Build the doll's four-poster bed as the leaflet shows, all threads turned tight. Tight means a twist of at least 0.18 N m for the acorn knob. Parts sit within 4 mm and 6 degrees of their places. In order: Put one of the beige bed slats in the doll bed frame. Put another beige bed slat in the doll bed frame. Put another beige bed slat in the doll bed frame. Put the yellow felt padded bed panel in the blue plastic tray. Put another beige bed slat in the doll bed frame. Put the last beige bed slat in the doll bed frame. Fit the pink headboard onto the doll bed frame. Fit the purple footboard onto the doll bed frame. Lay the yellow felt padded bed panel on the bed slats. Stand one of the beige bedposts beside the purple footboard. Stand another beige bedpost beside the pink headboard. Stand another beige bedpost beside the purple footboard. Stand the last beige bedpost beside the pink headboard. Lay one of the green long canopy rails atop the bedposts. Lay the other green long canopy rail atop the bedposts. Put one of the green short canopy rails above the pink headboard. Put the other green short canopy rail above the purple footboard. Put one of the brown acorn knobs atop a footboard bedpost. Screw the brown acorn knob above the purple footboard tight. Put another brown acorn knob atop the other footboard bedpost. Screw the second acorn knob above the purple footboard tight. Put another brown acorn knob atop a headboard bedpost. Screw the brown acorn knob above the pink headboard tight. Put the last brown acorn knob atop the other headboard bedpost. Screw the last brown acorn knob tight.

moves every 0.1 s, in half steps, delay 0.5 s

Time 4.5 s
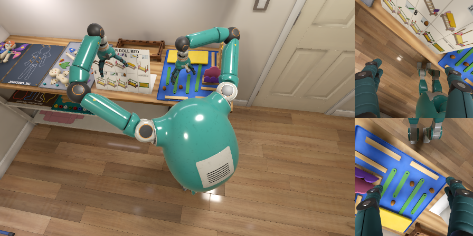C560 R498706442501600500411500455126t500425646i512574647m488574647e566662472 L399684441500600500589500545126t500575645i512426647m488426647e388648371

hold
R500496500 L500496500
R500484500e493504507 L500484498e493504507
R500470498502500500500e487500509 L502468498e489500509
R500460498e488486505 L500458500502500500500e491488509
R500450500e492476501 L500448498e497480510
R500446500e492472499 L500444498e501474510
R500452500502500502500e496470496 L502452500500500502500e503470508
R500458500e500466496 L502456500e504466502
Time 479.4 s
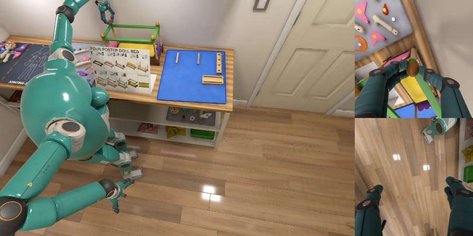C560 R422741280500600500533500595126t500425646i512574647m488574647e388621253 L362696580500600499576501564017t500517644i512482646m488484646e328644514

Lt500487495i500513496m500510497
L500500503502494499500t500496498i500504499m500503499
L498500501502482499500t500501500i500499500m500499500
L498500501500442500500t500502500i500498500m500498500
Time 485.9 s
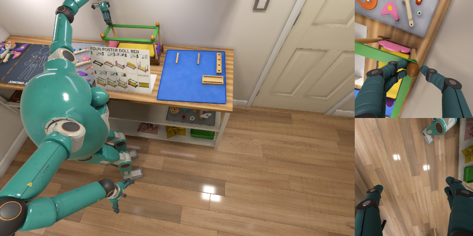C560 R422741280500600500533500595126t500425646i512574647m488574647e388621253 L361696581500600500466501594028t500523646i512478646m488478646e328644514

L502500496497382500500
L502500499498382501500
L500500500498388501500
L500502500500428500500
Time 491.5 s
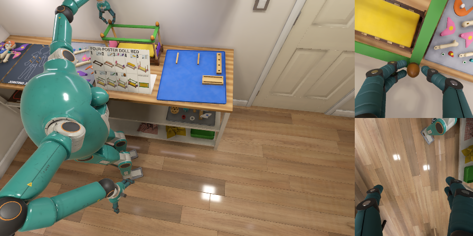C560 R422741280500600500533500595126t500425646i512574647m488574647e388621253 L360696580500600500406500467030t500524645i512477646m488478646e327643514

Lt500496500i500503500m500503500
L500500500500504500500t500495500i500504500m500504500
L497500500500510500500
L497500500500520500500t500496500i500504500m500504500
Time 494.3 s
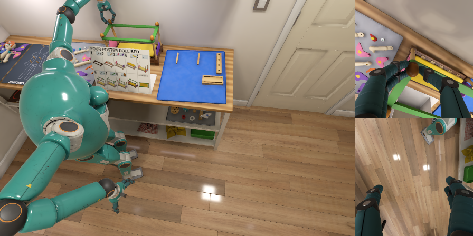C560 R422741280500600500533500595126t500425646i512574647m488574647e388621252 L361696581500600500596500528017t500517645i512483646m488483646e328645515

L498500501499426498500t500503500i500497500m500497500
L498500501499394498500t500504500i500496500m500496500
L497498500498382501500i500496500
L497498500498380501500i500498500
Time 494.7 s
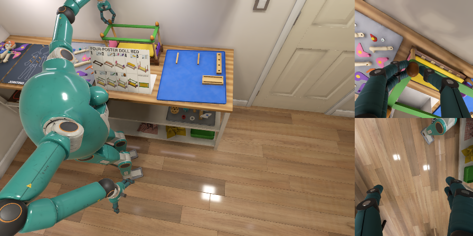C560 R422741280500600500533500595126t500425646i512574647m488574647e388621252 L361696581500600500596500529017t500517645i512483646m488483646e328645515

L497500500498380501500t500502500
L497500500498380501500m500499500
L499500498500380500500i500499500m500499500
L499500498500380500500t500501500
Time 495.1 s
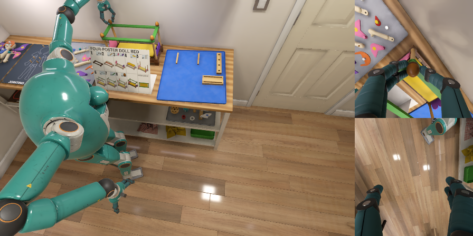C560 R422741280500600500533500595126t500425646i512574647m488574647e388621252 L361696581500600500554500584025t500521646i512479646m488480646e328645515

L497500500498380501500m500499500
L499500498497380500500
L500500497498380501500
L500498497498380501500
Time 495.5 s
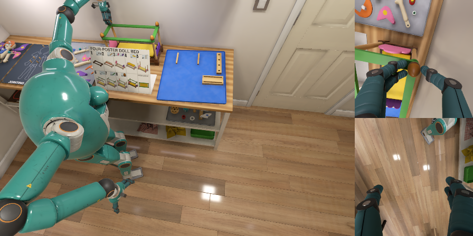C560 R422741280500600500533500595126t500425646i512574647m488574647e388621252 L360696581500600500479500598028t500523646i512478646m488479646e328644514

L500500497500380500500
L502500499500380500500
L502500499498382501500
L502500499497404500500
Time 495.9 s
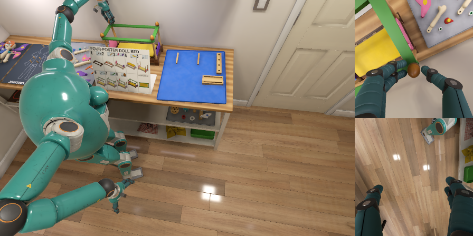C560 R422741280500600500533500595126t500425646i512574647m488574647e388621252 L360696581500600500411500545029t500524646i512477647m488478646e327644514

L500500500500448500500
hold
hold
hold
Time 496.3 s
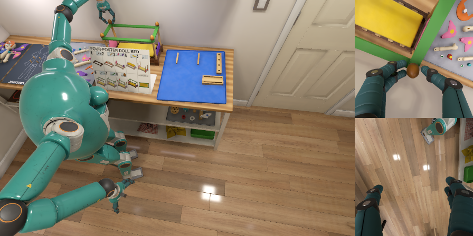C560 R422741280500600500533500595126t500425646i512574647m488574647e388621252 L360696581500600500414500449029t500524646i512477647m488478646e327643514

L500500503
L496500505
hold
hold
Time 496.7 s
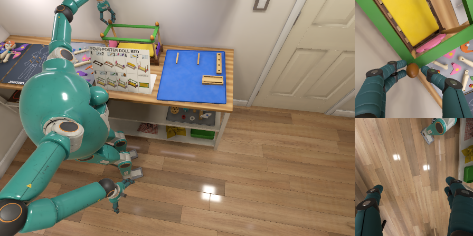C560 R422741280500600500533500595126t500425646i512574647m488574647e388621252 L360696581500600500428500431029t500524646i512477647m488478646e327643514

hold
L500500500500502500500t500495500i500505500m500504500
L500500500500504500500
L500500500500508500500t500495500i500505500m500504500
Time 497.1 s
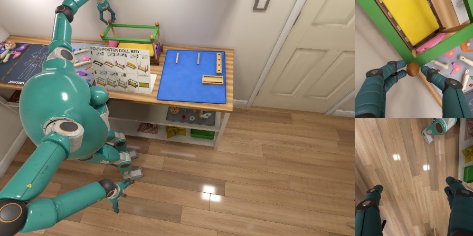C560 R422741280500600500533500595126t500425646i512574647m488574647e388621252 L360696581500600500428500431029t500524646i512477647m488478646e327643514

L499500498500518500500t500495500i500505500m500504500
L499500498500550500500t500499500i500501500m500501500
L498500501500584500500t500489496i500509497m500508498
L498502504502598499500t500478489i500518492m500516493
L500500503502600499500t500473485i500523490m500520491
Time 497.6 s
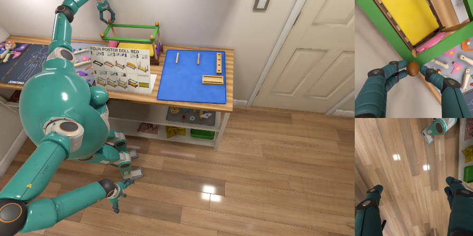C560 R422741280500600500533500595126t500425646i512574647m488574647e388621252 L360696581500600500426500433022t500519646i512480647m488481646e327644514

L498500501500602500500t500476487i500520491m500518492
L500498503500598500500t500481491i500517494m500515495
L501498502502582499500t500482492i500516494m500514495
L500498500503564500500t500481492i500517494m500515495
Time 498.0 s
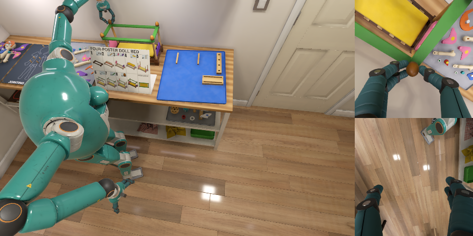C560 R422741280500600500533500595126t500425646i512574647m488574647e388621252 L360696581500600500402500480016t500516645i512482646m488483646e327644514

L498498501501556502500
L500498503500556500500
L501500502500556500500t500482492i500516494m500514495
L500500500503554500500t500483492m500513495
